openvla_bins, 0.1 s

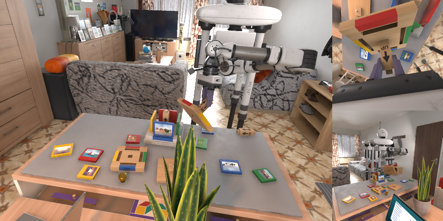R 173 -33 859, -8 95 29, -37 -30 88, 27. Base. Camera 568, 3 -89 -46

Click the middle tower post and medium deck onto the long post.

119 123 128 119 157 134 0 128 128 128
